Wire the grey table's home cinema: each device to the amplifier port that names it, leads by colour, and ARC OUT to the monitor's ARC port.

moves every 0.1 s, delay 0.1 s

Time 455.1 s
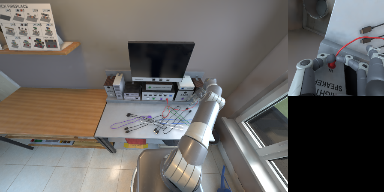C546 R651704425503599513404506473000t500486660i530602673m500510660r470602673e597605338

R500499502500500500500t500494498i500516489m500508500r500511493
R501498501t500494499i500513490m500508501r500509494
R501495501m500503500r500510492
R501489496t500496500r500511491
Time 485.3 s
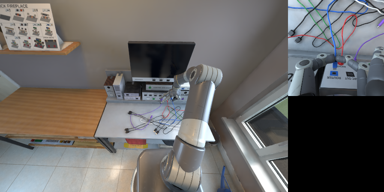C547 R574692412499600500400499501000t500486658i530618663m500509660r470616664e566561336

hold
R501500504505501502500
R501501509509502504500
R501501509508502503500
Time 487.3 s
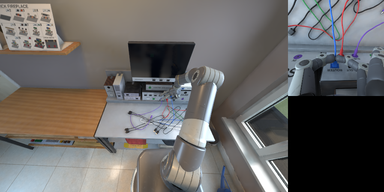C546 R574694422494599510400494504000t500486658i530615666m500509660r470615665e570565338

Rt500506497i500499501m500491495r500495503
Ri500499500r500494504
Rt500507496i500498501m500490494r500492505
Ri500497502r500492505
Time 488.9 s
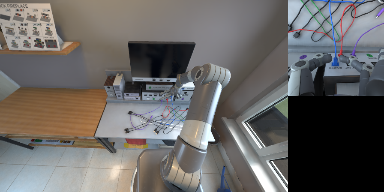C547 R576686414495599511401494508020t500476658i530625657m500520660r470625656e570556329

R534500472499513499500t500501500
R541508477498515500500
R543511481498516500500
R544514484499516499500
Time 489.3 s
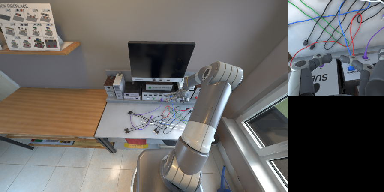C547 R593688403498600510405495530020t500477658i530625657m500520660r470625657e574554325

R544516486499516499500
R543517488499516499500
R544519489499515499500
R539520490499514499500
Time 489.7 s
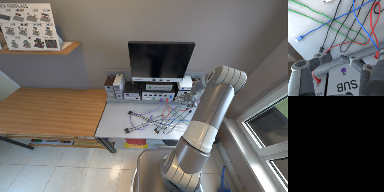C547 R612696397501600508415497552020t500477658i530625657m500520660r470625657e581559326

R535520492499513499500
R524519495499509499500
R512517497499506500500
R505514499
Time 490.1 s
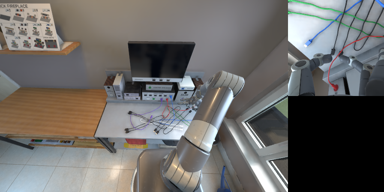C547 R623704394502600506424498565020t500477658i530625657m500520660r470625657e586567329

R502511500501501499500
hold
R499501500
hold
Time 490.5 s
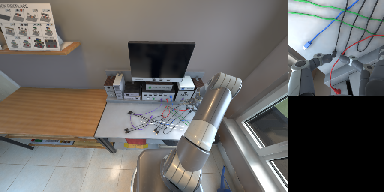C547 R624707394503600506425498566020t500477658i530625657m500520660r470625657e586568329

hold
R500500500
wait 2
R498510499500499500500t500499500m500501500
R496520498500497500500
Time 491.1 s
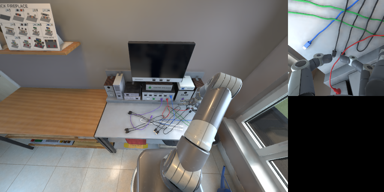C547 R624709394503600507424498565020t500477658i530625657m500520660r470625657e587569330

R495527497500496500500
R495530496500495500500
R497527497
R499521499500499500500
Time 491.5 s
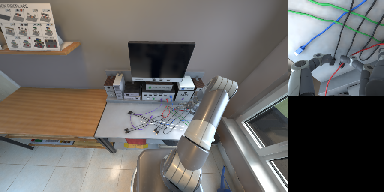C547 R622722393503600506420498560022t500477658i530625657m500521660r470625657e589576333

R501514501
R503509503
R506505505
R509501507
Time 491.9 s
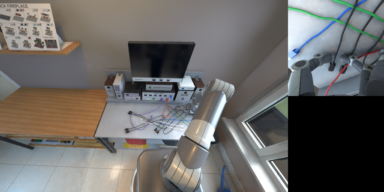C547 R623726394503600506420498560022t500477658i530625656m500521660r470625657e591581334

R509501506
R507502505
R504501504
hold
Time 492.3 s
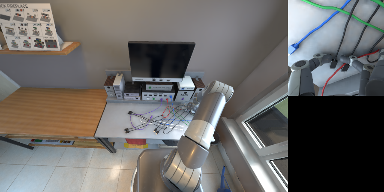C547 R626726396502600506420498560022t500477658i530625656m500521660r470625657e592584335

hold
Rt500505500m500496500
Rm500495500
Rt500505500m500495500
Rt500504500m500495500
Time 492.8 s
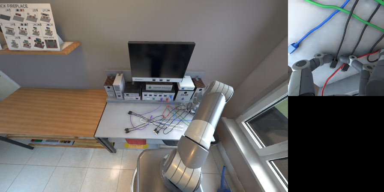C547 R626726396502600506420498560015t500480658i530625656m500518660r470625657e592584335

Rt500503500m500495500
Rt500503500m500495500
Rt500504500m500495500
Rt500504500m500494500
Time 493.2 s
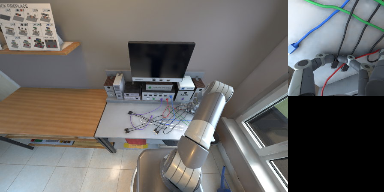C547 R626726396502600506420498560007t500483658i530625656m500513661r470625657e592584335

Rt500504500m500494500
Rt500504499m500494499
Rt500500499m500498499
Rt500503498i500497503m500494496r500497502
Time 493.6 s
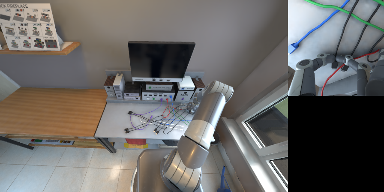C547 R626726396502600506420498560000t500486659i530625656m500509661r470625657e592584335

Ri500496504r500495504
Rt500504498i500495505r500494505
Ri500493505m500494497
Ri500496504r500496503
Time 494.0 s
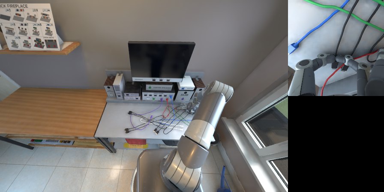C547 R626726396502600506420498560000t500486658i530623658m500509660r470620661e592584335

Rr500497502
Ri500494505r500498502
Ri500496503
R500500499
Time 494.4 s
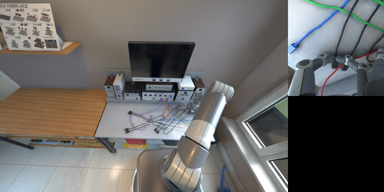C547 R626726396502600507420498560000t500486658i530622660m500509661r470617663e592584334

R497496495
R493491491i500495504
R491483489
R491475490500499499500
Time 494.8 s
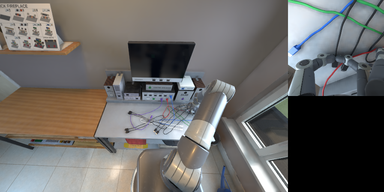C547 R624723394502600507420498560000t500486658i530618662m500508660r470616664e590578332

R490465491500496500500
R488458491499494500500
R486453491499492500500e483463483
R484451491499491500500
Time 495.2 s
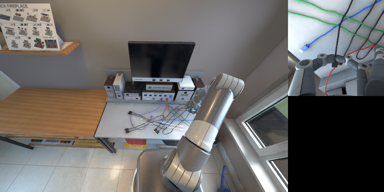C547 R619707389503600507416499555000t500486658i530616664m500508660r470616664e585562326

R479453492499490499500
R473457494499489499500
R462469500499489500500
R453482505499488501500
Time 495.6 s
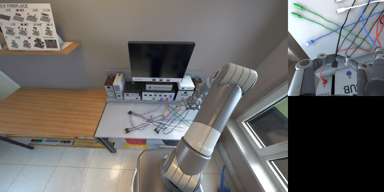C547 R609687387503600507409500541000t500486658i530616664m500508660r470616664e575548318

R448493508499488501500
R448498509499489500500
R447500509499489500500
R448500512499489501500
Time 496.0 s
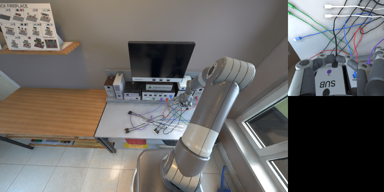C547 R586684390502600507403500524000t500486658i530616664m500508660r470616664e566545319

R454501518499490501500
R460503525498491500500
R465510531498492500500
R471517533498494501500
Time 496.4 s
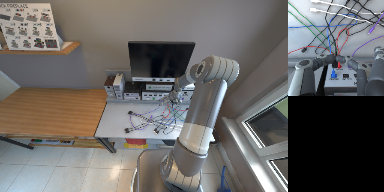C547 R566685400501600504400500509000t500486658i530616664m500508660r470616664e560549327

R482516529499496501500
R491511523500497500500
R497506516
R500503512
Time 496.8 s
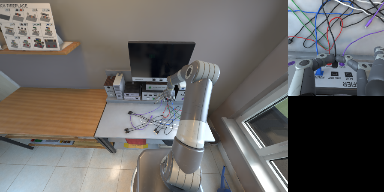C547 R559691411500600502400500503000t500486658i530616664m500508660r470616664e558558336

hold
R500500502
hold
hold
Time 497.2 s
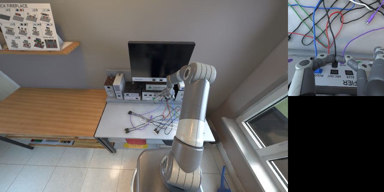C547 R559692414500600503400500503000t500486658i530616664m500508660r470616664e559559337

hold
hold
R500500504505500500500
R500502509509500501500
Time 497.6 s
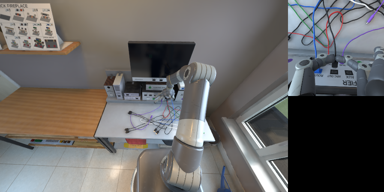C547 R559692415500600506400500503000t500486658i530616664m500508660r470616664e559558336

R500502509508500501500
R501502507506500500500
R501503507
R501503506
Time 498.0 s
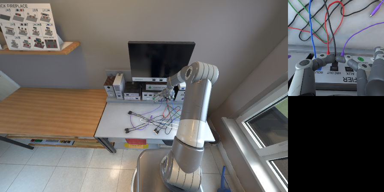C547 R559693418500599515400499503000t500486658i530616664m500508660r470616664e560558335

R500502506
R500499507
R501499507i500498501m500493496r500499500
R501499506
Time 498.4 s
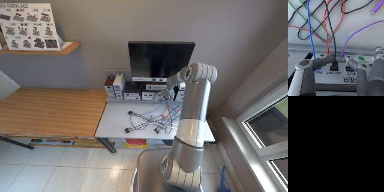C546 R559694420500599514400499503000t500486658i530616664m500509661r470616664e560559337

R501499506501500500500t500505497i500497502m500491495r500497502
Ri500497502r500497502
R500499505t500506496i500497502m500490494
R500499499i500499501m500489494
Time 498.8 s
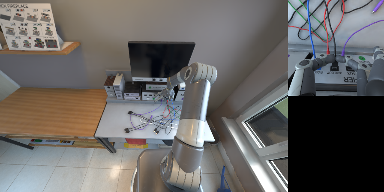C546 R560694420500599515400499504000t500486658i530613666m500509661r470613666e560559337

R500498492t500507496m500488493
R500497487
R499497487m500487492
R499498492t500508496
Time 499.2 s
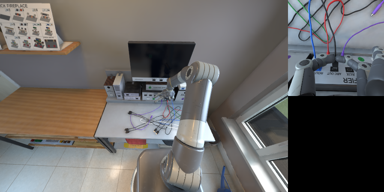C547 R559693416500599516400499503000t500486658i530613666m500508661r470612666e560556334

Rt500509495i500499501m500486491
R501500500499500500500
Ri500498501m500484490r500499501
R500500500t500510494r500498501
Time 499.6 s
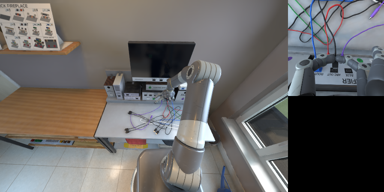C547 R559693414500599515400499503000t500487658i530612667m500508661r470612667e560556333

Ri500498501m500483489r500498502
hold
Rt500511493i500498501m500481488r500498502
Rt500512493i500495503r500496502
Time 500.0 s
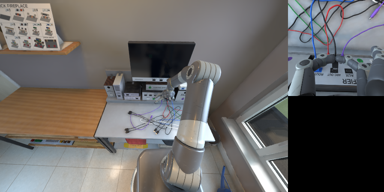C547 R559693414500599515400499503000t500487658i530610668m500508660r470611668e560556333

R500500501t500511494i500492505m500482489r500495503
R500499505496502499500i500492505r500494503
R500498509493503497500t500511493i500492505r500492504
R500500510494503497500i500493503m500482488r500493504
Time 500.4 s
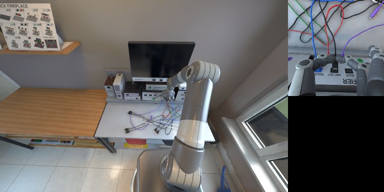C547 R559693416501599511400500505000t500487658i530602673m500508661r470605671e557558336

R500501508496502499500t500512492m500480486r500493504
R501502506t500511493i500497501m500482488r500494503
R500503505i500498501
R500501506
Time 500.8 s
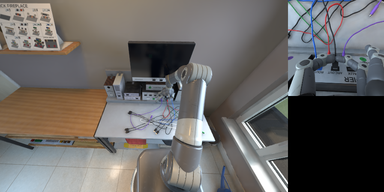C547 R559694419503600506400502507000t500487658i530596675m500508661r470597676e556562339

R500499506t500512492m500480486
R500499506t500515491m500477484
Rt500517489m500474481
Rm500473480
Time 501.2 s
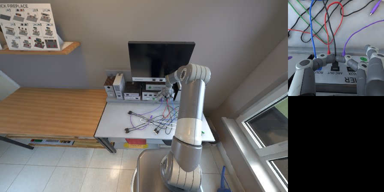C546 R560694420503600505400502508000t500487658i530595676m500508661r470595676e556563340

Rt500518488i500502499m500472479r500501499
Rm500471478r500502499
R500497508t500517488i500501499m500473479r500501499
R500496511t500514491i500499500m500477484r500499500
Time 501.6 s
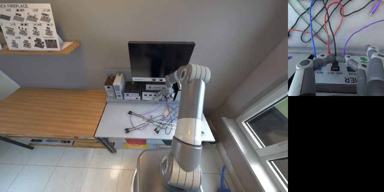C546 R560694420503600505400502508000t500487658i530596675m500508661r470596675e557563340

R501497515t500512492m500480486
R501497518t500511493i500499501m500482488r500499501
R500497519t500509494m500484490
R499497520t500508495i500501500m500487492r500501500
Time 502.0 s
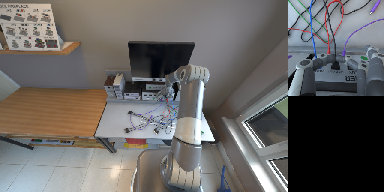C546 R560694423503600505400502506000t500487658i530595676m500508661r470594677e557564342

R499497519m500486491
Rm500486492
Ri500499500m500487492r500501499
Rt500508496
Rm500488493
R499497521r500501500
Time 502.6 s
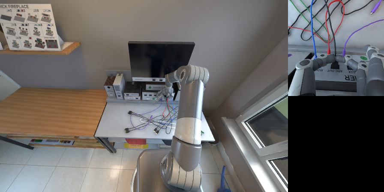C546 R560693423503600505400503506000t500487658i530594676m500508661r470593677e557565343

R499496523
R498496524t500507496
hold
hold
R499497517501502500500t500506496i500503499m500490494r500504498
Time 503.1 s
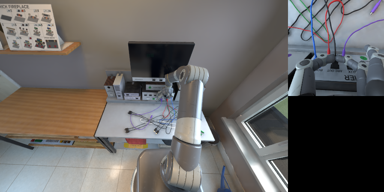C546 R559693423503600504400502506000t500486659i530594676m500508661r470593677e556565343

R500498511500501500500t500502497i500513493m500498496r500506497
R500499506t500496499i500525485m500506498r500518490
R500499502500501500500t500494499m500509499r500522487
R500499501t500494500i500515489m500509500r500522487
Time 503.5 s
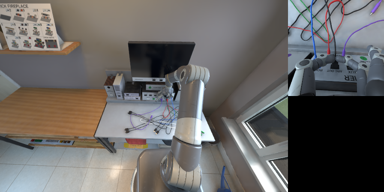C546 R560693421503600505400502505002t500485657i530611667m500510659r470600674e556563341

R500498501t500494501i500510492m500506501r500517488
R500491497m500502501r500514489
R499483492t500496500i500504497m500503500r500514488
R496479480500502500500i500502499m500503500r500511490
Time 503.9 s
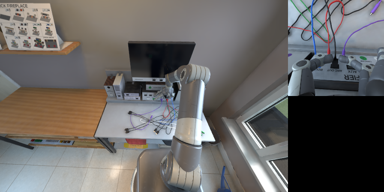C547 R559691420503600505400503505015t500479658i530624657m500518660r470621659e556560338

R492481470500503501500t500498500r500503498
R483489464500506501500r500498502
R474499462500508501500r500496504
R467507464500508501500
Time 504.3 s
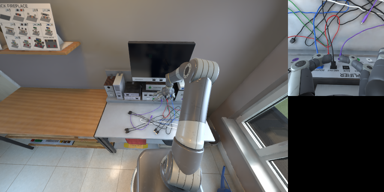C547 R553684407502600505401501512020t500477657i530625657m500520660r470627655e552549329

R465511466500509501500
R464513468500509502500
R463515470500509502500
R463517471500509501500
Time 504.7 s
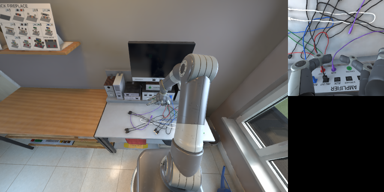C547 R538690392501600506403499526020t500477658i530625657m500520660r470625657e544544325

R463519473501509501500
R465521475501508501500
R470521478500507501500
R479520485500505501500
